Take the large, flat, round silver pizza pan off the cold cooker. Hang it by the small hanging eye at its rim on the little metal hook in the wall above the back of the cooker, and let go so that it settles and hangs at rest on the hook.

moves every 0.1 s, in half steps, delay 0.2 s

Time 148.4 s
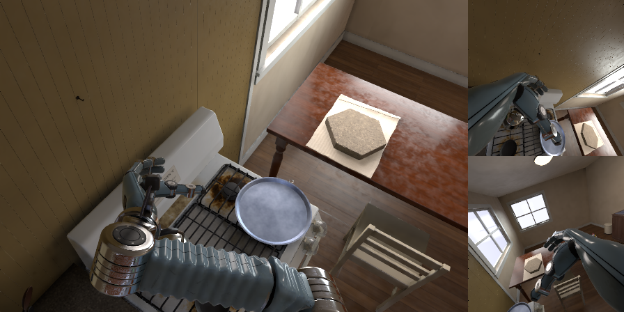C551 R639642324452555568582501557108t516523626i525655627m507655627r489656622l472656603e671668234 L486639349577538550563461433108t516477626i525345627m506345627r489344622l472344603e542637290

hold
Le498508518
Le494520546
Le488528561
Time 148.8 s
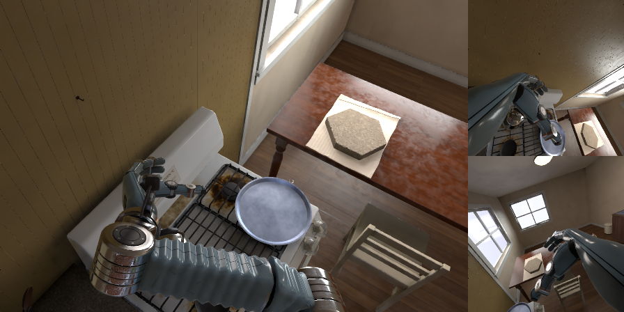C551 R639642324452555568582501557108t516523626i525655627m507655627r489656622l472656603e671668234 L486639349577538550563461433108t516477626i525345627m506345627r489344622l472344603e542637290

Le482532562
L502502500t500496500i500505500m500505500r500505500l500503502e481532555
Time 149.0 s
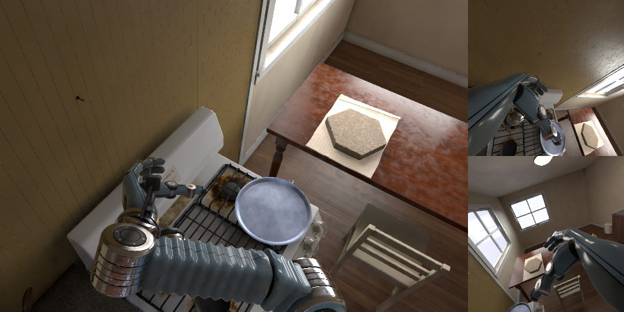C551 R639642324452555568582501557108t516523626i525655627m507655627r489656622l472656603e671668234 L486639349577539551563462433108t516477626i525345627m506345627r489344622l472344603e541639294

L515516505501502504500t500491502i500512500m500512500r500512500l500509503e504532546
L532532513504502511500t500490501i500512500m500512500r500512500l500511502
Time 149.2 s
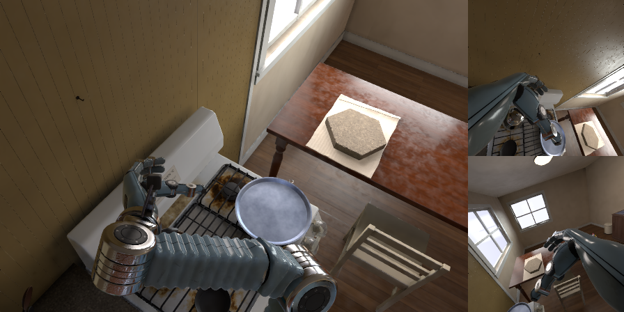C551 R639642325452555568582501557108t516523626i525655627m507655627r489656622l472656603e671668234 L486639349577539551564462433108t516477626i525345627m506345627r489344622l472344603e540643301

R502500498 L550548524504502517500t500489500i500512500m500512500r500512500l500512500
L561560530503502521500t500487500i500512500m500512500r500512500l500511499
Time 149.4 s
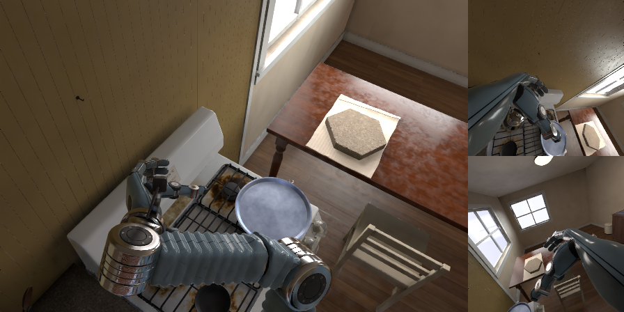C551 R639642324452555568582501557108t516523626i525655627m507655627r489656622l472656603e671668234 L488642350576541551564464432102t516472627i525354627m506353627r489353622l473351607e540646307

L564568533503502523500i500512500m500512500r500512500l500512500
L564570533503502525500i500512500m500512500r500512500l500512500
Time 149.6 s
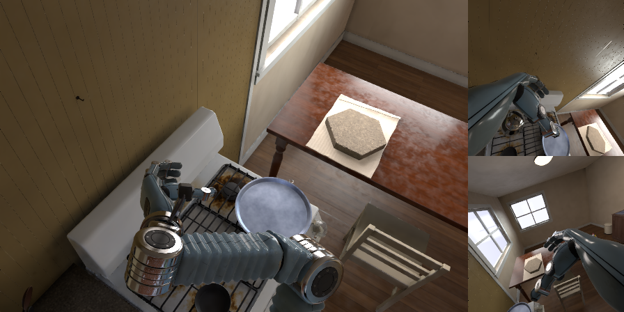C551 R639642324452555568582501557108t516523626i525655627m507655627r489656622l472656603e671668234 L492646352574544551566469432092t516466627i525358627m506358627r489358622l473357606e547651311

L567568531503502525500t500495498i500512500m500512500r500512500l500512500
L567568531503500523500t500493500i500512500m500512500r500512500l500512500
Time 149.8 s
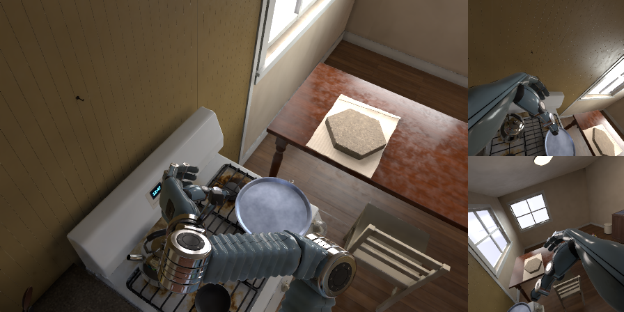C551 R640642324452555568582501557108t516523626i525655627m507655627r489656622l472656603e671668234 L501656357569551552569478431075t516459628i525369627m506368627r489368622l473367606e556659316

L567570531503500523500t500488500i500511500m500511500r500511500l500505500
L567570531503502525500t500488500i500505500m500505500r500505500l500505500
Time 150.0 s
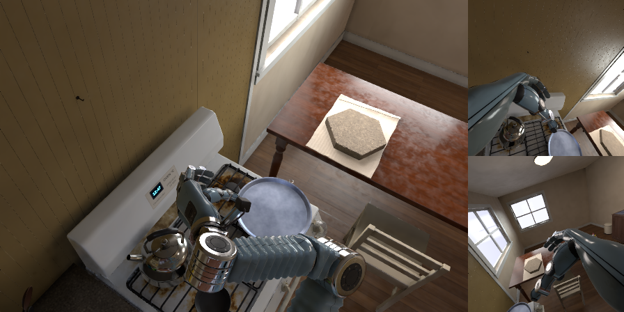C551 R639642324452555568582501557108t516523626i525655627m507655627r489656622l472656603e671668234 L508664361564556553570486430064t516456628i525376627m506376627r489375622l473375606e566668319

L566568533503502525500t500488499i500504500m500504500r500504500
L564568533503502523500t500496500i500501500m500501500
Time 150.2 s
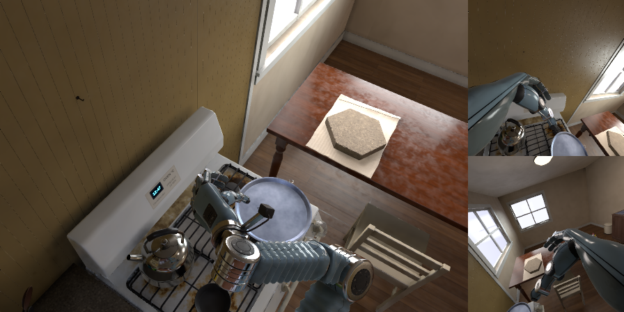C551 R639642324452555568582501557108t516523626i525655627m507655627r489656622l472656603e671668234 L516672364558561554571494430050t516449628i525383627m506383627r489382622l473379606e574680320

L567570531503502523500t500498500i500504500m500503500
L567570531505502524500t500496500i500501500m500501500e532642476
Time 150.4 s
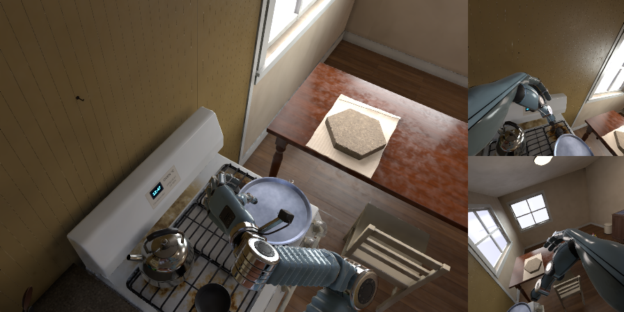C551 R639642324452555568582501557108t516523626i525655627m507655627r489656622l472656603e671668234 L523680368552566554571502429041t516442627i525385627m506384627r489384622l473381606e582693320

L567570531505502524500i500502500e501662486
L566570533503502523500t500491499i500504499m500502499e481666483
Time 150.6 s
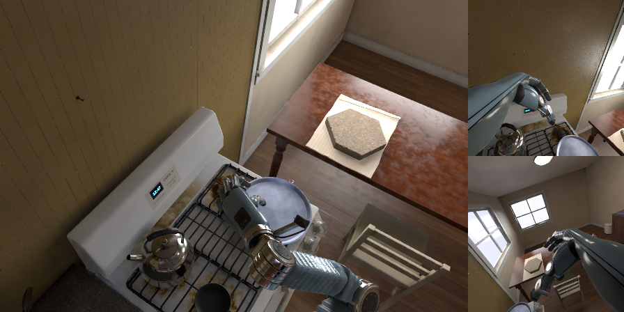C551 R639642324452555568582501557108t516523626i525655627m507655627r489656622l472656603e671668234 L530688372546570555570510429040t516442628i525386627m506385627r489385622l473382606e588706316

L564570533503502523500t500501500i500499500m500501500e467656474
L566570533505502524500t500500499m500499500e452642469
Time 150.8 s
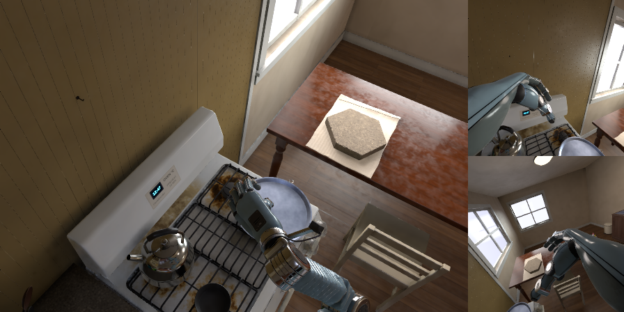C551 R640642324452555568582501557108t516523626i525655627m507655627r489656622l472656603e671668234 L538696376539573556568518429036t516438627i525387627m506385627r489385622l473382606e589725315

L569570532505502524500t500501500e438630467
L569572532505504522500m500499500e426612473
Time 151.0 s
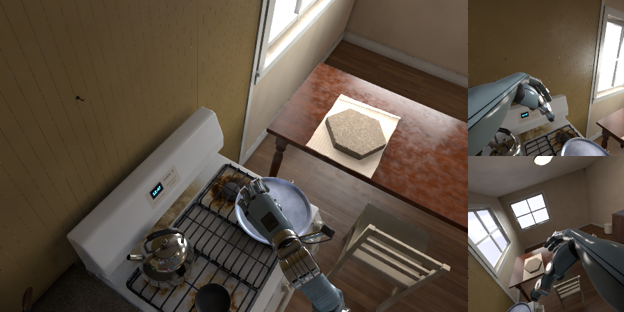C551 R639642325452555568582501557108t516523626i525655627m507655627r489656622l472656603e671668234 L544704379532576557566525430033t516437627i525388627m506387627r489385622l473382606e585742312

L566572533505504522500e419594480
L566570535505502524500e414574489
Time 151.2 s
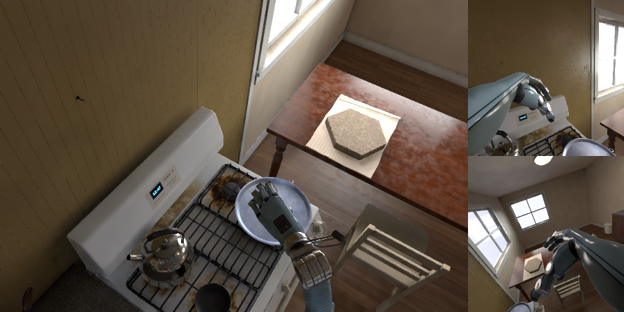C551 R639642324452555568582501557108t516523626i525655627m507655627r489656622l472656603e671668234 L552712383525577559563533430035t516437627i525386627m506385627r489385622l473382606e579757308

L568570534503502523500e414554501
L568570534503504523500e415536512
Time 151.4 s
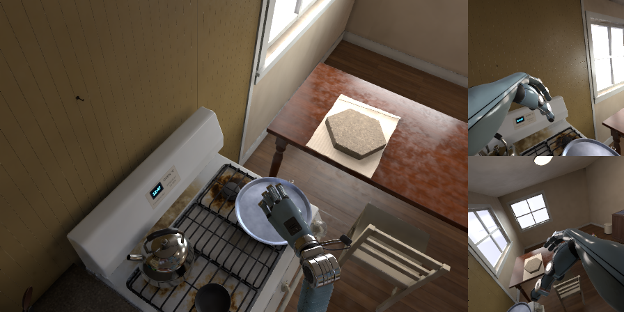C551 R639642324452555568582501557108t516523626i525655627m507655627r489656622l472656603e671668234 L559721387518578560559540430034t516436627i525386627m506385627r489385622l473382606e570768305

L566570533505504524500e421520521
L566570535505502524500e435506526
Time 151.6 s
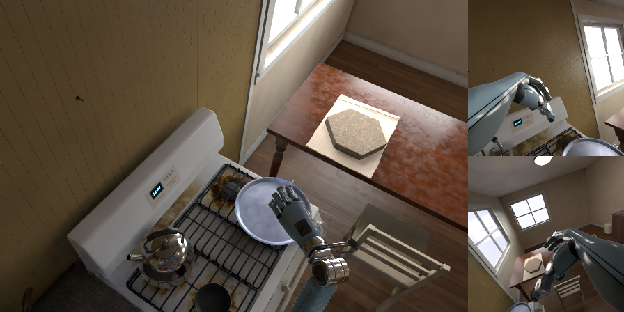C551 R639642324452555568582501557108t516523626i525655627m507655627r489656622l472656603e671668234 L567729390511579561555546430035t516436627i525386627m506385627r489385622l473382606e561775304

L566570535505502524500e457496525
L564570535504502526500e481492518
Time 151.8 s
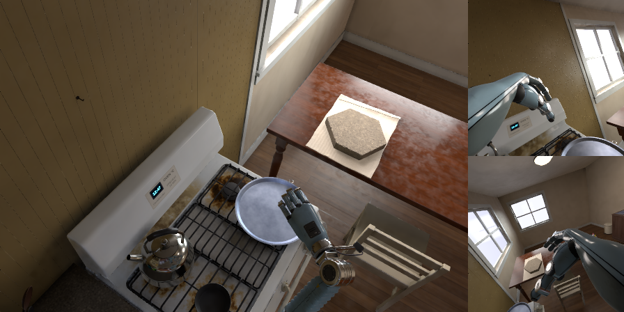C551 R639642324452555568582501557108t516523626i525655627m507655627r489656622l472656603e671668234 L574737394504578562550553431035t516436627i525386627m506385627r489385622l473382606e552777306

L566570533504502526500e498488516
L566566533505502524500e513484513
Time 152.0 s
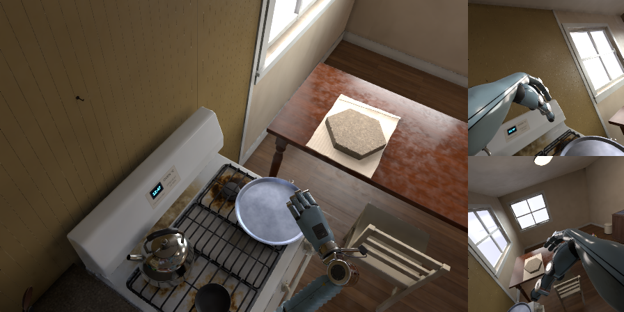C551 R639642324452555568582501557108t516523626i525655627m507655627r489656622l472656603e671668234 L581746398497577564544558432035t516436627i525386627m506385627r489385622l473382606e547777309

L564566535505502524500e528482511
L566566535505504524500e533474516
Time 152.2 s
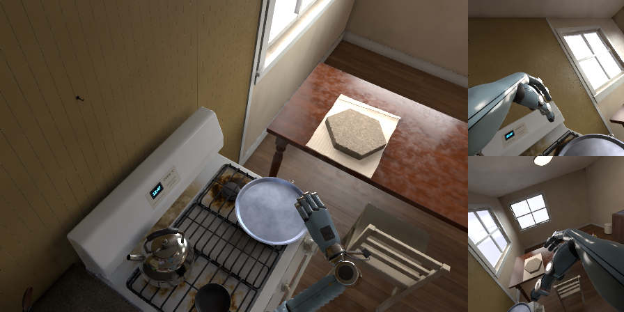C551 R639642324452555568582501557108t516523626i525655627m507655627r489656622l472656603e671668234 L589754401489575565538564433035t516436627i525386627m506385627r489385622l473382606e547776310

L558556532503502521500e532464524
L543542526502502517500
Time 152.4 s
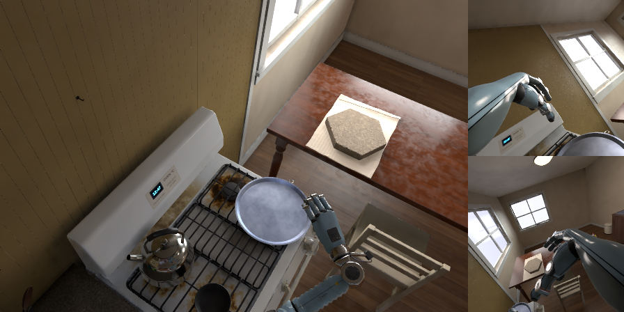C551 R639642324452555568582501557108t516523626i525655627m507655627r489656622l472656603e671668234 L596762405483573566531568433035t516436627i525386627m506385627r489385622l473382606e551774311

L523522515502502509500
hold
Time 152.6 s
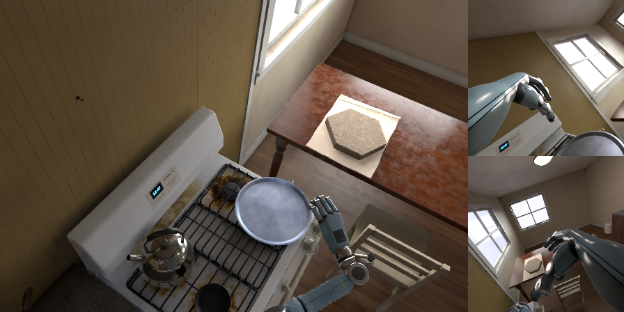C551 R640642324452555568582501557108t516523626i525655627m507655627r489656622l472656603e671668234 L602769408477571567525571434035t516436627i525386627m506385627r489385622l473382606e555770313

hold
L497494503
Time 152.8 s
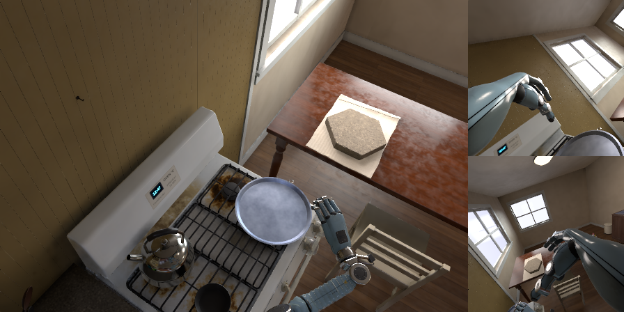C551 R640642324452555568582501557108t516523626i525655627m507655627r489656622l472656603e671668234 L604771409476570568523572434035t516436627i525386627m506385627r489385622l473382606e558768314

hold
Lt500499501i500498500m500499500r500498500l500506500
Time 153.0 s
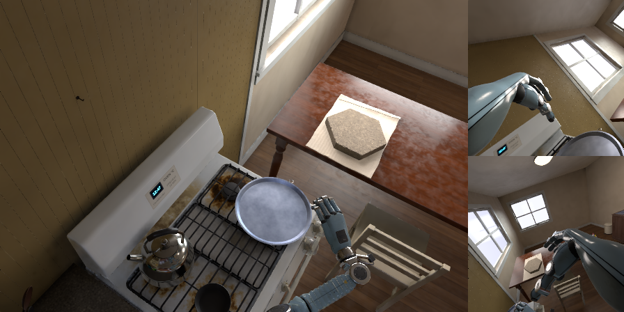C551 R639642324452555568582501557108t516523626i525655627m507655627r489656622l472656603e671668234 L604770409477570568523572434035t516436627i525386627m506385627r489385622l473382606e558768314

Lt499502502l499509501
Ll499509501
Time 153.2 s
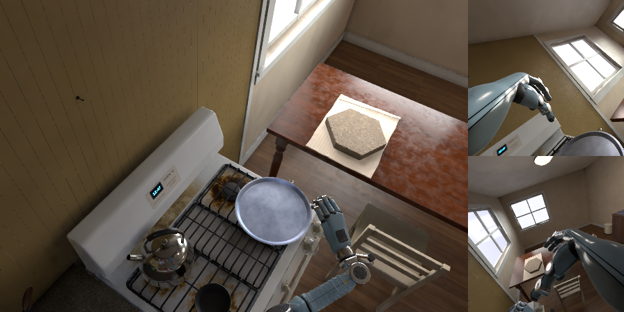C551 R639642324452555568582501557108t516523626i525655627m507655627r489656622l472656603e671668234 L604770410476570568523572434034t516436627i525386627m506385627r489385622l473382606e558768314

Ll499509500
Lt500499500l500508500
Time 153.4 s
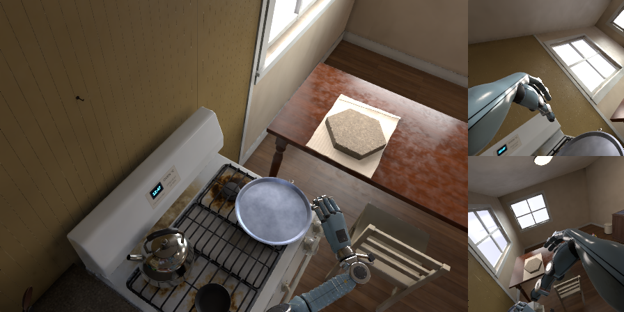C551 R639642324451555568582501557108t516523626i525655627m507655627r489656622l472656603e671668234 L604770410477570568523572434036t516437628i525384627m506385627r489383622l472389607e558768314

Ll500508499
Ll500508499
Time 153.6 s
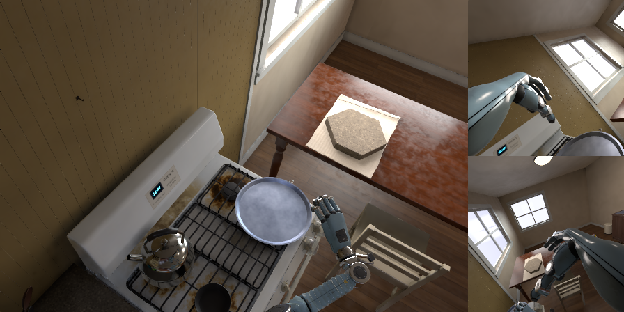C551 R639642324452555568582501557108t516523626i525655627m507655627r489656622l472656603e671668234 L604770410477570568523572434038t515438629i525384627m506384627r489383622l472394607e558768314

Ll500508499
Ll501508498
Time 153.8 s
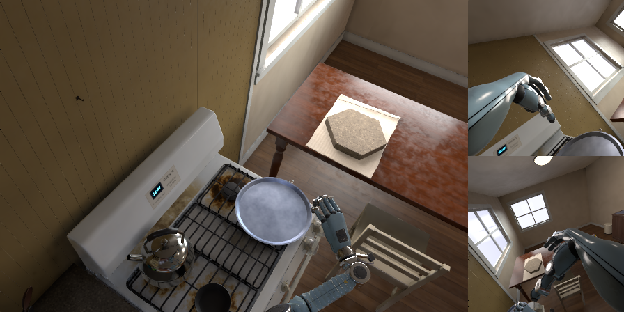C551 R639642324452555568582501557108t516523626i525655627m507655627r489656622l472656603e671668234 L604770410477570568523572434036t516437629i525384627m506384627r489383622l472399606e558768314

Ll502507498
Lt500499500l502507498
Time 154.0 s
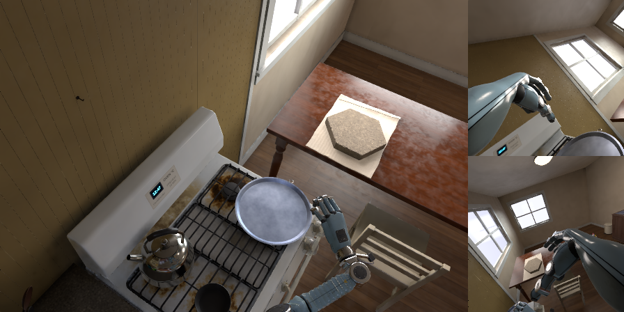C551 R639642324452555568582501557108t516523626i525655627m507655627r489656622l472656603e671668234 L604770410476570568523572434036t516436629i525384627m506384627r489383622l472404606e558768314

Ll502507497
Ll502507497
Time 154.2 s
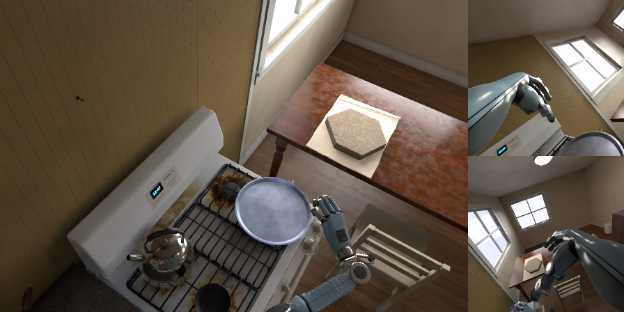C551 R639642324452555568582501557108t516523626i525655627m507655627r489656622l472656603e671668234 L604770410476570568523572434036t516436629i525384627m506384627r489383622l473409604e558768314

Lt500499500l502506497
R500506500e500510508 L500506500t500498500l502506497
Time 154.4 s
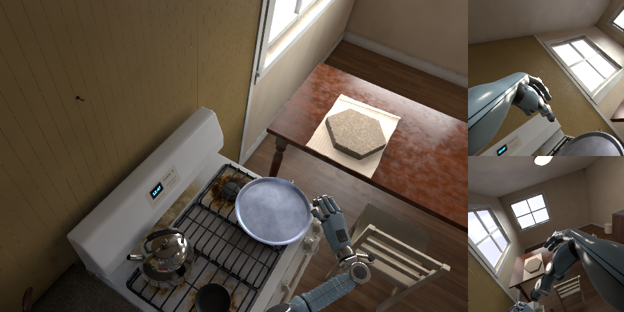C551 R639642324452555568582501557108t516523626i525655627m507655627r489656622l472656603e671668234 L604770410476570568523572434035t516435629i525384627m506384627r489383622l474413602e558768314

R500518500e502528519 L500518500t501497500l502506496e505522495
R500530500e501544523 L500530500t501496500l502506496e508538492
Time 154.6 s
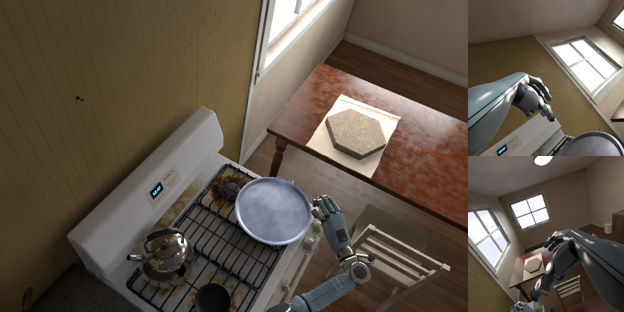C551 R639642324452555568582501557108t516523626i525655627m507655627r489656622l472656603e671668234 L604770410477570568523572434034t516435629i525384627m506384627r489383622l476417600e558768314

R502542500e503554523 L500542500l502506496e506546491
R500550502e505560522 L500550500t500499500l502505496e506548491
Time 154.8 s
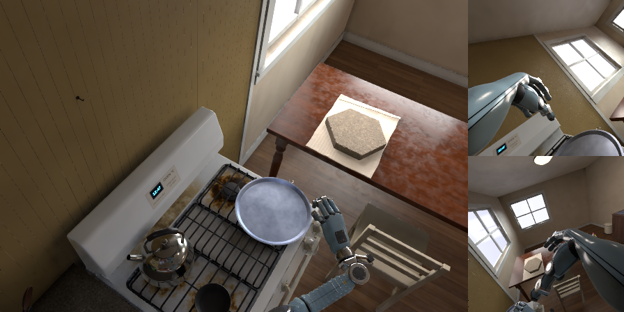C551 R639644324452555568582501557108t516523626i525655627m507655627r489656622l472656603e671671235 L604772410477570568523572434033t516433629i525384627m506384627r489383622l477420599e558770314

R500550502e504556519 L500550498l502505496e506546493
R500542500e502548517 L498542498l501505496e503544497
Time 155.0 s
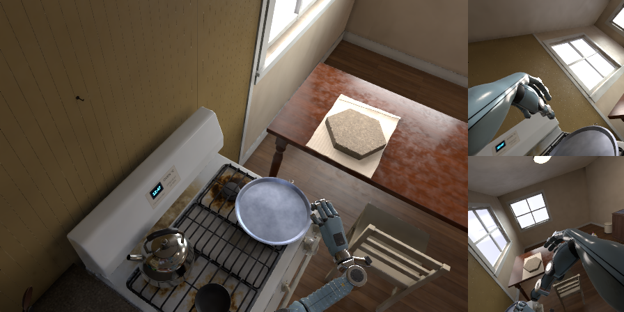C551 R640650324452555568582501557108t516523626i525655627m507655627r489656622l472656603e672677238 L604779410476570568523572434030t517430629i525384627m506384627r489383622l478425595e559775313

R498536500e499542514 L498536500t500499500l502505495e502542498
R498536500e499542514 L498536500l501505495e502542498
